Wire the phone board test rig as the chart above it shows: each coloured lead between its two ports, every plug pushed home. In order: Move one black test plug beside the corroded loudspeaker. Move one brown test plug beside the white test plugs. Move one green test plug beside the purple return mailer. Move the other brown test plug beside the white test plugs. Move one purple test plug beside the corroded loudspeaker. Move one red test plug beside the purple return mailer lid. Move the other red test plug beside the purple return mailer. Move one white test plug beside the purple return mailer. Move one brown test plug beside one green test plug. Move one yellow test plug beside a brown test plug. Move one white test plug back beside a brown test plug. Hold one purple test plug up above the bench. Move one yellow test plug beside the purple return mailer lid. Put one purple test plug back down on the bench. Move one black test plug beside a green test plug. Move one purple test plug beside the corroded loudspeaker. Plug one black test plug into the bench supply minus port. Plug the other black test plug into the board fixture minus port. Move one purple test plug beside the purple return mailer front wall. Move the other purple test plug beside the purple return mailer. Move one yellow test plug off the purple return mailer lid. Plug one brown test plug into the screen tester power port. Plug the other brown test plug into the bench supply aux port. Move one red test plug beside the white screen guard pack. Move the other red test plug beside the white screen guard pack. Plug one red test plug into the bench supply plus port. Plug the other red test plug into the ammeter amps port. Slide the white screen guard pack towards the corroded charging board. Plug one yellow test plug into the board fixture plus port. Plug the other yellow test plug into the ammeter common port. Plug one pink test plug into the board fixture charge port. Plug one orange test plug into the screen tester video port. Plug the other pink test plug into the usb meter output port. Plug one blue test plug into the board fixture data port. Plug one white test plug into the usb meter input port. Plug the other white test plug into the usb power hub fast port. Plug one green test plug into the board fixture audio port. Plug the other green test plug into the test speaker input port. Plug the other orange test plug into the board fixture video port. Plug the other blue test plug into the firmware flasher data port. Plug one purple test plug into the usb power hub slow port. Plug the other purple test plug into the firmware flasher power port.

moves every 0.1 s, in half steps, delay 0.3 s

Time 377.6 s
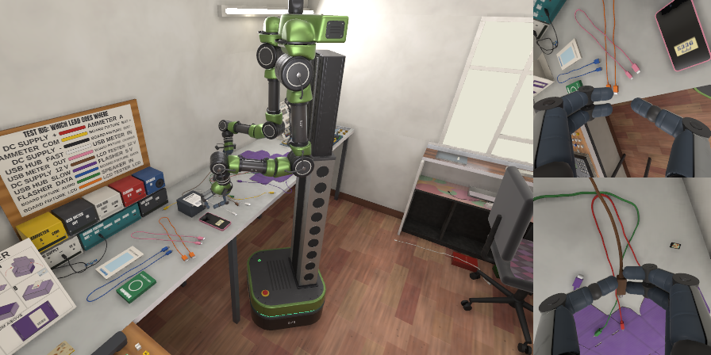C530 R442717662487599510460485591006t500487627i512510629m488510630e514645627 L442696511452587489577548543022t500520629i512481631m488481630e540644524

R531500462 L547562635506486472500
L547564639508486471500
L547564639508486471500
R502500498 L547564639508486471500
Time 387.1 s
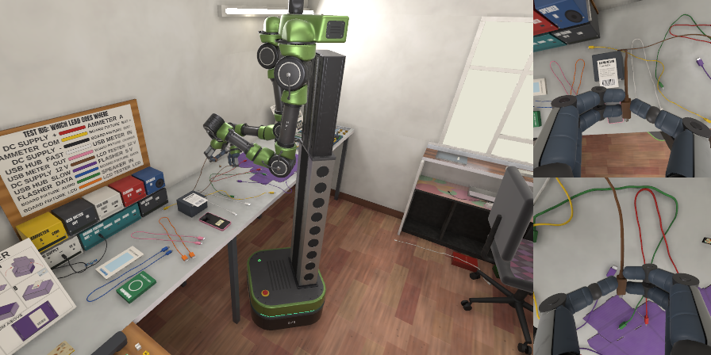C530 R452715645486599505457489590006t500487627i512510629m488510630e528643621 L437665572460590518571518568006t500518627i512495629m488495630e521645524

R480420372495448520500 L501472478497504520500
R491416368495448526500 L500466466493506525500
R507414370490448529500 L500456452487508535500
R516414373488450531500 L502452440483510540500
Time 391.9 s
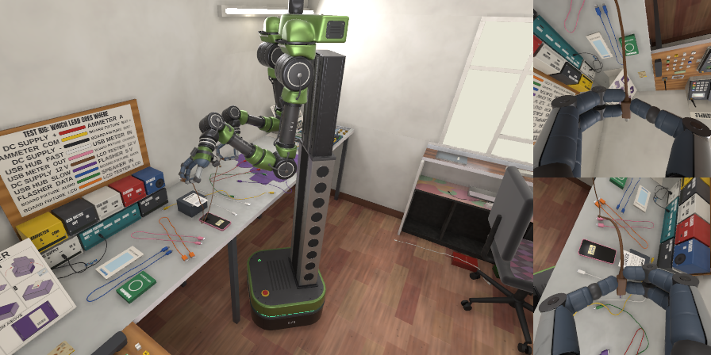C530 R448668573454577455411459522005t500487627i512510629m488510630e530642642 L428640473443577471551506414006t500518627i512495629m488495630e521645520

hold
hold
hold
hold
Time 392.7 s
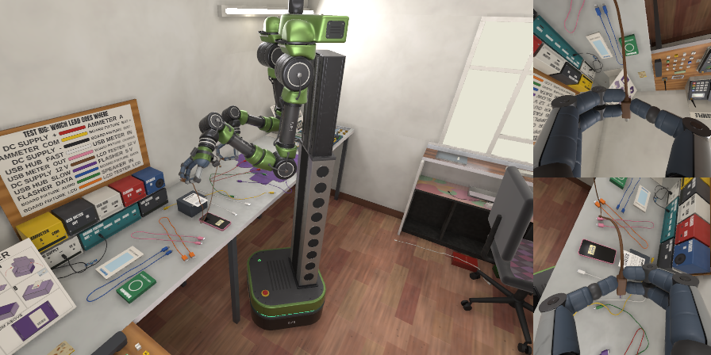C530 R448668573454577455411459522005t500487627i512510629m488510630e530642642 L428640473443577471551506414006t500518627i512495629m488495630e521645520

hold
hold
hold
hold
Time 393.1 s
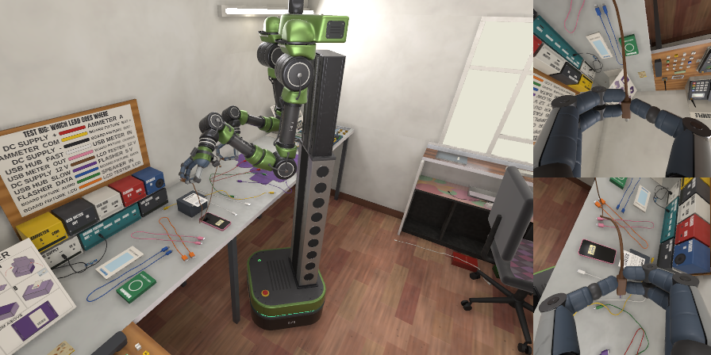C530 R448668573454577455411459522005t500487627i512510629m488510630e530642642 L429640473443577471551506414006t500518627i512495629m488495630e521645520

B500503499
B500508497
B501514494
B501521491
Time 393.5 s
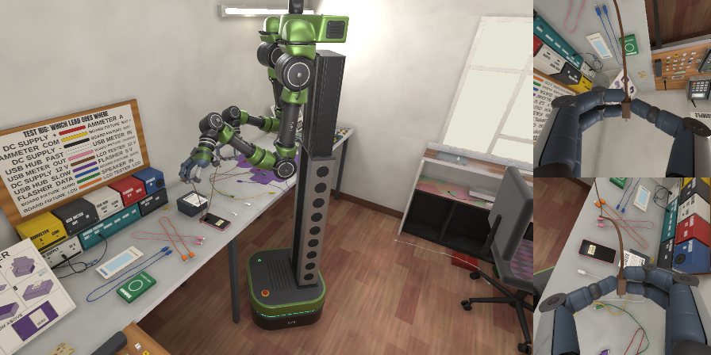C530 R448668573454577455411459522005t500487627i512510629m488510630e530642642 L428640473443577471551506414006t500518627i512495629m488495630e521645520

B501528488
B501535486
B502540484
B503546481
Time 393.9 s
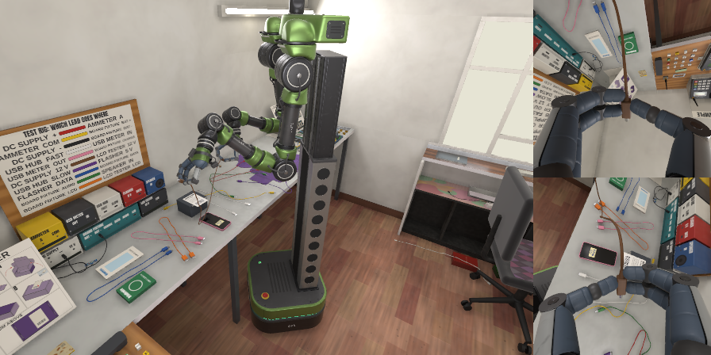C530 R448668569453576456412459524005t500487627i512510629m488510630e532642637 L427640470442577472549506413006t500518627i512495629m488495630e520645515

R502500498 B503550479
B503555477
B503559476
B504562474
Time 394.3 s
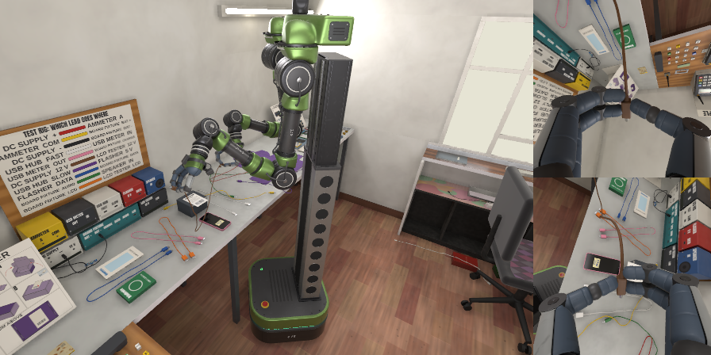C530 R450667555450576459413459528005t500487627i512510629m488510630e536642621 L424640457441577475545506411006t500518627i512495629m488495630e519645499

B504565473
B504567472
B504568472
B504569471
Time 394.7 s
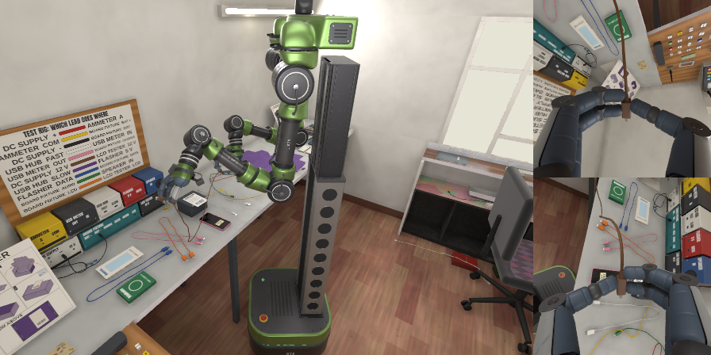C530 R451668536448576462416459534005t500487627i512510629m488510630e541642597 L417640441439577480538506408006t500518627i512495629m488495630e516645477

B504569471
B504569472
B504567473
B504565473
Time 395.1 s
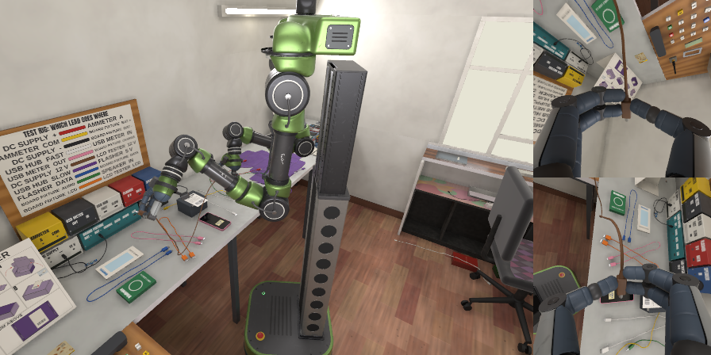C530 R450668514445577467419459541005t500487627i512510629m488510630e545642568 L408640422438577485530506405006t500518627i512495629m488495630e510645450

B504563473
B503560475
B503555477
B503551479
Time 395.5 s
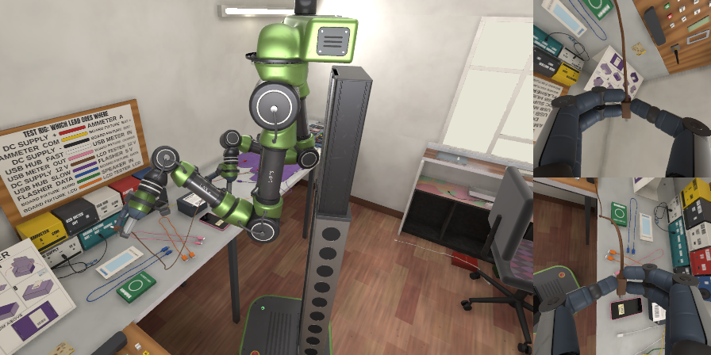C530 R447668493442577472422459548005t500487627i512510629m488510630e547642539 L398640405437577490522506403006t500518627i512495629m488495630e502645424

B502546481
B502541483
L503498504 B502535485
B501529488
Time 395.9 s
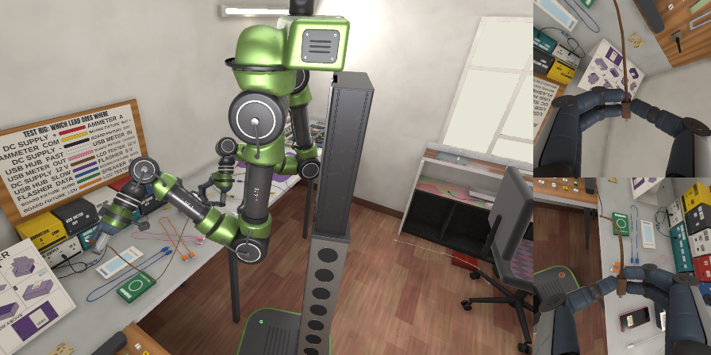C530 R444668477440577476426459553005t500487627i512510629m488510630e546642514 L389640391436577495516506401006t500518627i512495629m488495630e493645404

B501523491
B501516493
B500509496
B501503499
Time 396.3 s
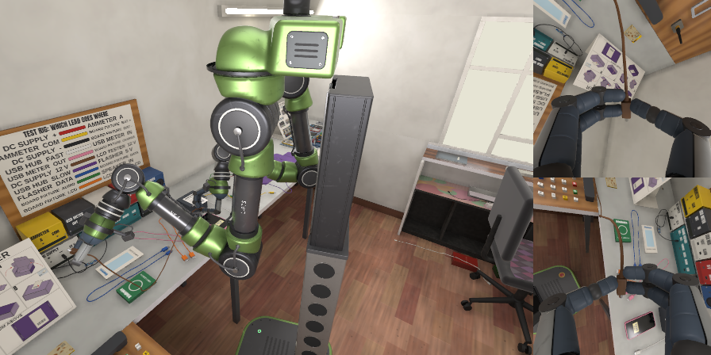C530 R441668467440577478428459556005t500487627i512510629m488510630e545642499 L383640384436577497512506401006t500518627i512495629m488495630e487645390

B507501499
B517500497
B527500496
B536500495
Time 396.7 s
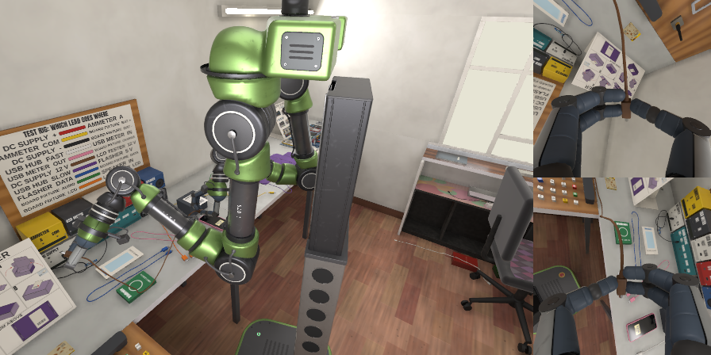C530 R440668464439577479428459557005t500487627i512510629m488510630e544642494 L381640382436577498511506401006t500518627i512495629m488495630e485645386

B543501494
B550501493
B555501493
B558501492
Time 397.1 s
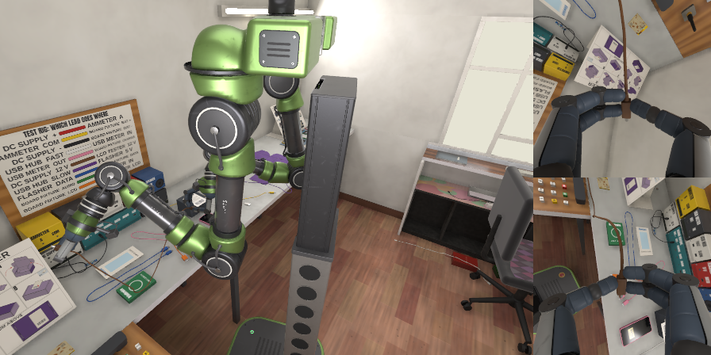C530 R430667469439576479429459558005t500487627i512510629m488510630e535642496 L370640387436577499509506401006t500518627i512495629m488495630e475645390

B559501491
B559501491
B557500492
B554500493
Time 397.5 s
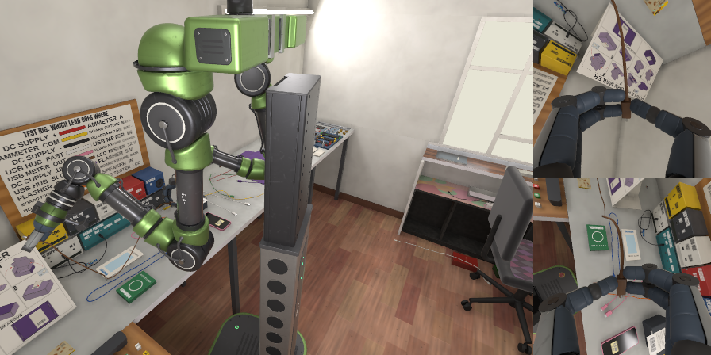C530 R407668477439577481431459559005t500487627i512510629m488510630e514642502 L345640396436577500507506400006t500518627i512495629m488495630e452645396

B549501493
B542501494
B533501495
B524500497
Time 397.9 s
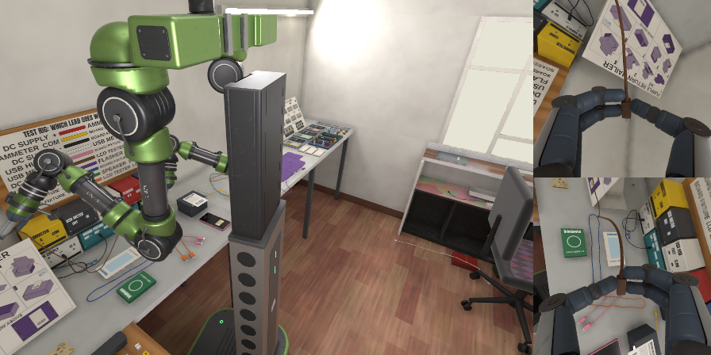C530 R385668486438577482432459561005t500487627i512510629m488510630e493642508 L321640407436577501505506400006t500518627i512495629m488495630e428645404

B515500498
hold
hold
hold
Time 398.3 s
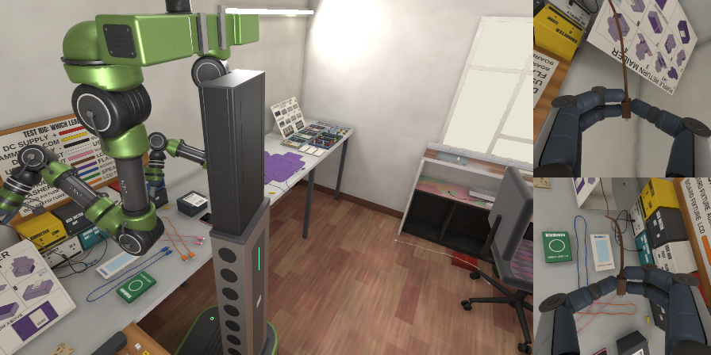C530 R373668491438577483433459562005t500487627i512510629m488510630e480642513 L308640413436577502504506400006t500518627i512495629m488495630e413645409

hold
hold
hold
hold
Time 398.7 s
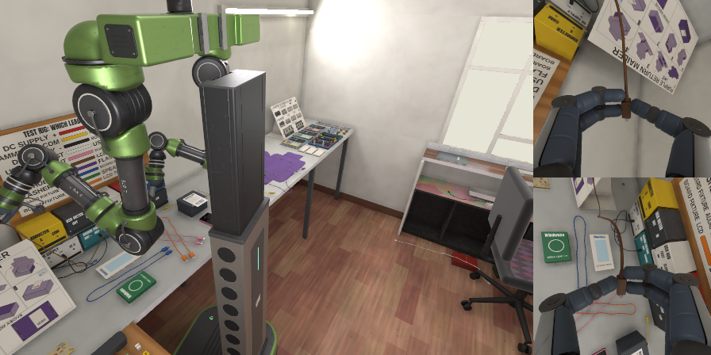C530 R373667491438576483433459562005t500487627i512510629m488510630e479642513 L309640413436577502504506400006t500518627i512495629m488495630e412645410

hold
hold
hold
hold
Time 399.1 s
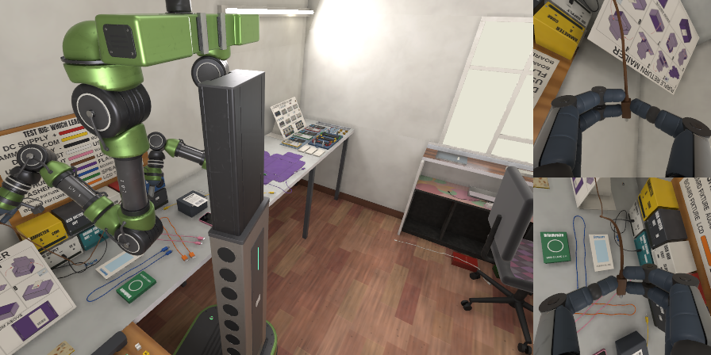C530 R372668491438577483433459562005t500487627i512510629m488510630e478642513 L308640413436577502504506400006t500518627i512495629m488495630e412645410

hold
R500500500
hold
hold
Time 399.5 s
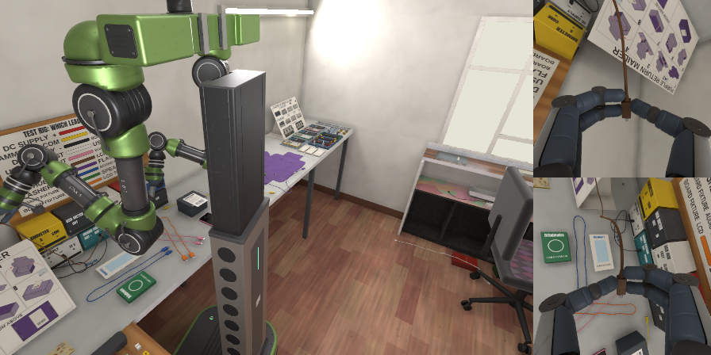C530 R373668491438577483433459562005t500487627i512510629m488510630e478642513 L308640413436577502504506400006t500518627i512495629m488495630e412645410

hold
hold
hold
hold
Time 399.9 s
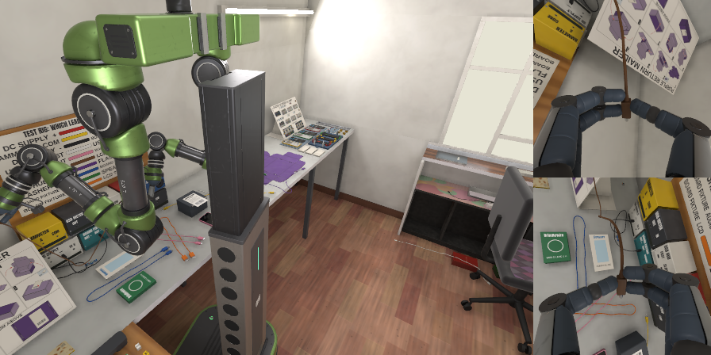C530 R372668491438577483433459562005t500487627i512510629m488510630e478642513 L308640413436577502504506400006t500518627i512495629m488495630e412645410

hold
hold
R502506500e500508500 L502506500e500508500
R502520500e500520500 L502520500e500520500
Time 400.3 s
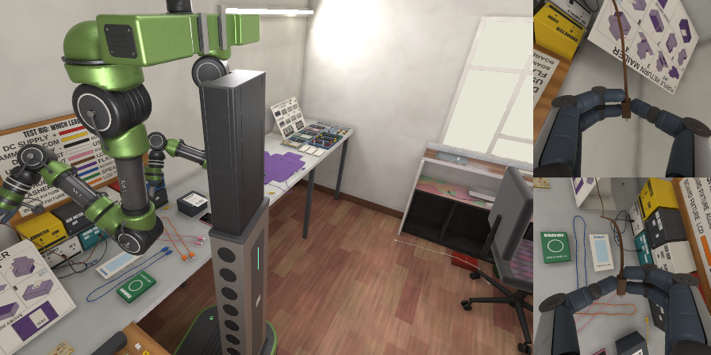C530 R373668491438577483433459562005t500487627i512510629m488510630e478642513 L308640413436577502504506400006t500518627i512495629m488495630e412645410

R502538500e500536500 L502538500e500536500
R502554500e502548500 L502554500e504548499
R502562498e504554501 L502562498e506554499
R504562499e504554501 L502562498e506556499
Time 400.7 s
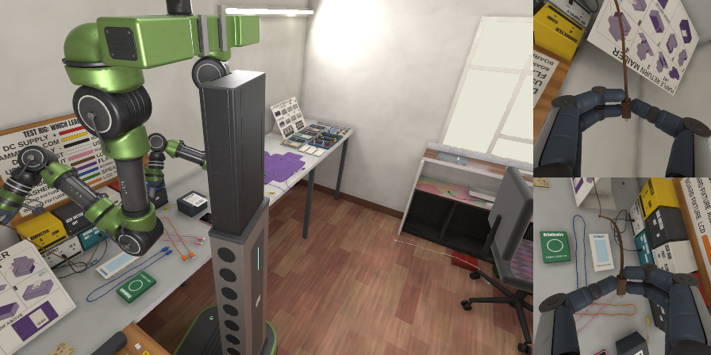C530 R372670491438577483433459562005t500487627i512510629m488510630e478643513 L308642413436577502504506400006t500518627i512495629m488495630e412646410

R504558499e502554500 L502556498e502556498
R504556501e500554500 L504554501e502556500
R502556500e500556500 L504554501e500556500
R502554500e498556500 L504552501e500556500
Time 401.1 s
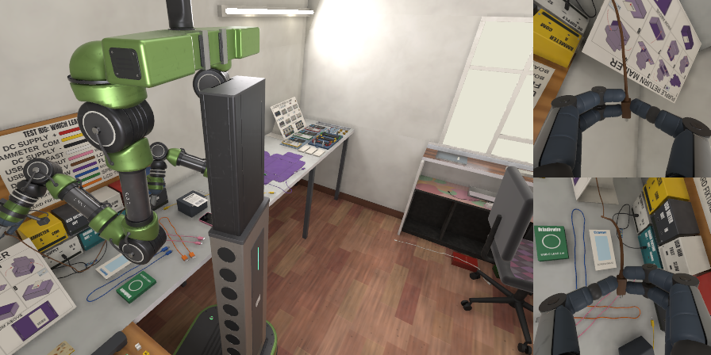C530 R373679491438577483433459562005t500487627i512510629m488510630e479651513 L308652413436577502503506400006t500518627i512495629m488495630e412654410

R502552500e498556500 L502552498e498556500
R502548500e498556500 L502548498e496556501
R502538498e496554499 L502538498e492552503
R502522498e496538499 L502522500e492536503
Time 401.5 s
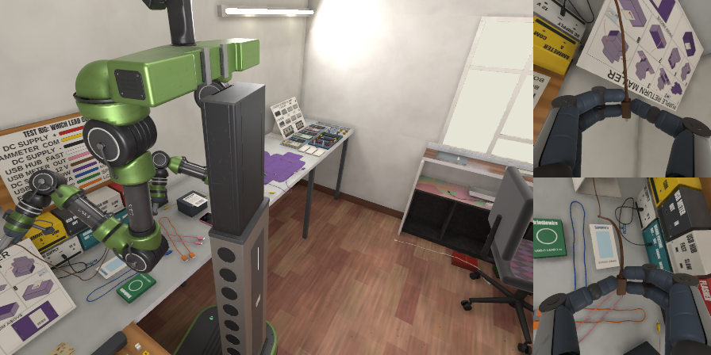C530 R373689491438577483433459562005t500487627i512510629m488510630e479660513 L308661413436577502504506400006t500518627i512495629m488495630e413663410

hold
hold
hold
hold
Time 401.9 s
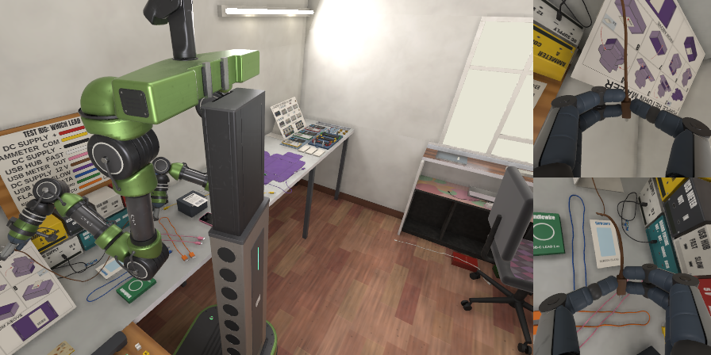C530 R373695491438577483433459562005t500487627i512510629m488510630e478669513 L308667413436577502504506400006t500518627i512495629m488495630e412672410

hold
R501506510502490500500 L511508505499506494500
R499512522506482503500 L522520515500516486500
R500522534510474503500 L539536527497528475500
R501530542514472504500 L551550539494538465500
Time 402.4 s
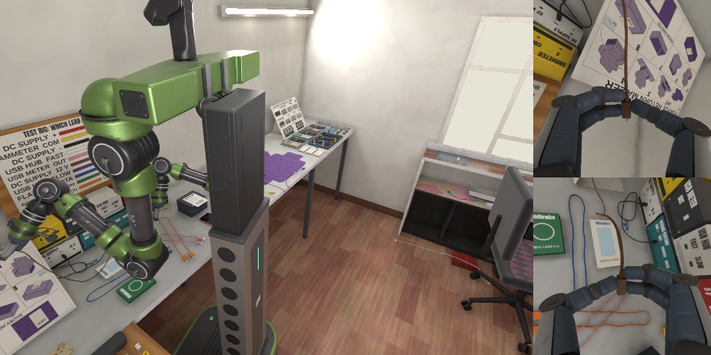C530 R373695491438577483433459562005t500487627i512510629m488510630e478669513 L308667413436577502503506400006t500518627i512495629m488495630e411672410

R498536548517470508500 L566566551489550456500
R495538552521468511500 L577576562485558448500
R495540556527462512500 L584584567479562445500
R494540562533458512500 L584584569475562446500
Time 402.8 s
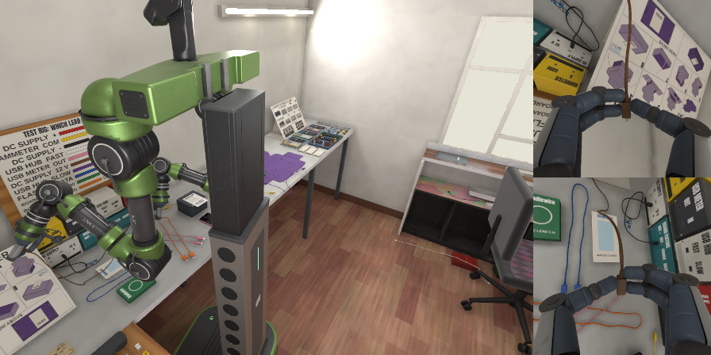C530 R372698496439576478426455549005t500487627i512510629m488510630e477670511 L314673418449585510489504401006t500518627i512495629m488495630e414672409

R494540566537452511500 L578580565474558452500
R493540570541448507500 L569570557475552458500
R493538574546442502500 L555554543480540469500
R492538578549438498500 L542538532485530478500
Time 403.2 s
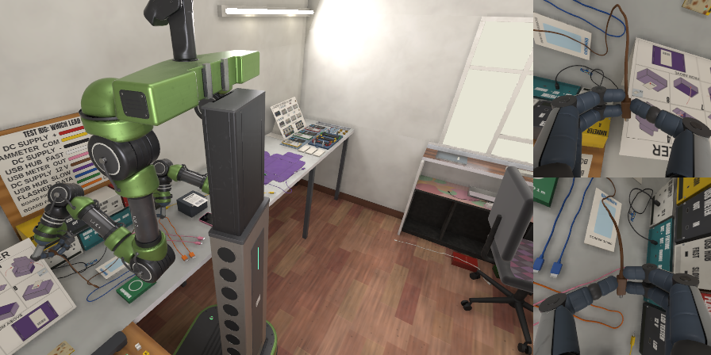C530 R371704504439575477422445529005t500487627i512510629m488510630e475670509 L326685427476596512461501408006t500518627i512495629m488495630e417672409

R490536579550436490500 L526522517
R488536579550434484500 L513510510495508493500
R486534577549436476500
R486532575546438470500 L502500500
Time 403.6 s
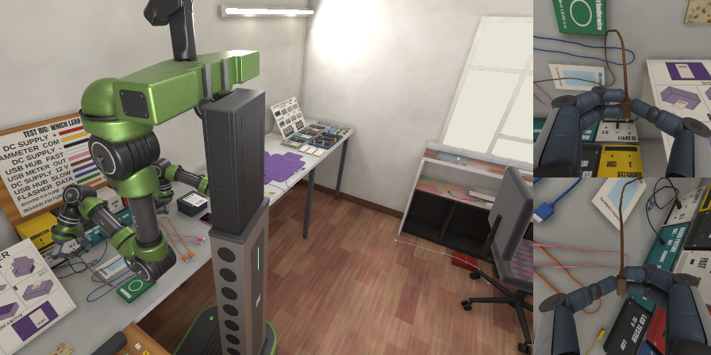C530 R369712518445580476421441485005t500487627i512510629m488510630e470671509 L337696436499600501438500422006t500518627i512495629m488495630e417672408

R487530569543444463500
R490530563537448460500
R486530559535454462500
R485532557530458468500
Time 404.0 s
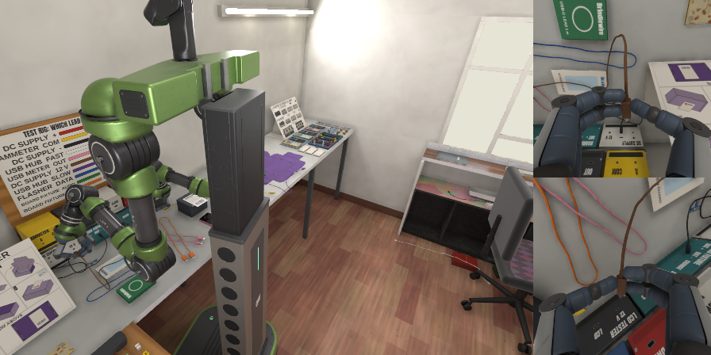C530 R367718531464592482427461444005t500487627i512510629m488510630e460672511 L338697437500600500436500423006t500518627i512495629m488495630e417672408

R479534554527462475500
R473538551523466481500
R466542548520472488500
R462542544515478496500
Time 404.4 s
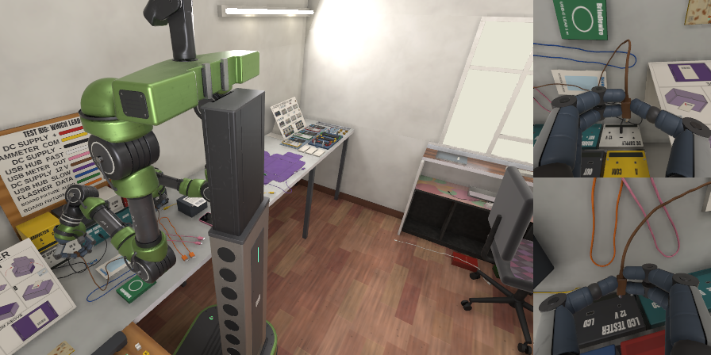C530 R366723541487599494440487421005t500487627i512510629m488510630e448672514 L338697436500600500436500423006t500518627i512495629m488495630e417672408

R461540537508486499500
R464536530
R475524519
hold
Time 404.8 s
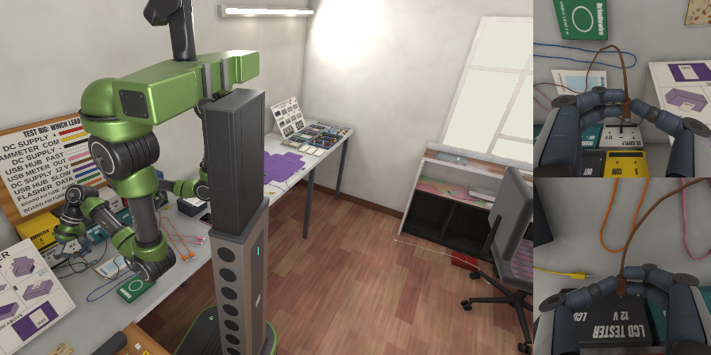C530 R360730549494600502453499412005t500487627i512510629m488510630e441671515 L338697436500600500436500423006t500518627i512495629m488495630e417672408

hold
R502500500502500502500
hold
hold
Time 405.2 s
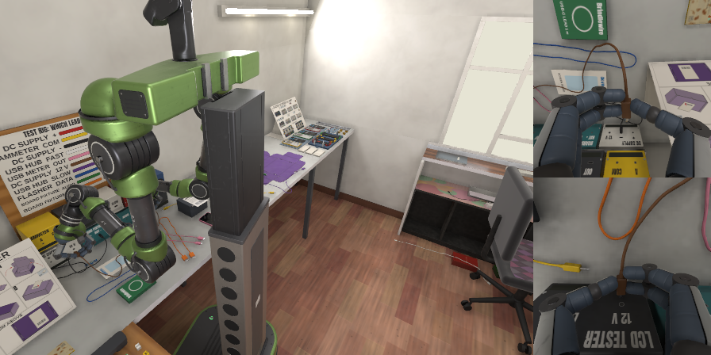C530 R356734552494600503455500411005t500487627i512510629m488510630e435670516 L337697436500600500436500423006t500518627i512495629m488495630e417672408

hold
hold
hold
L500500500
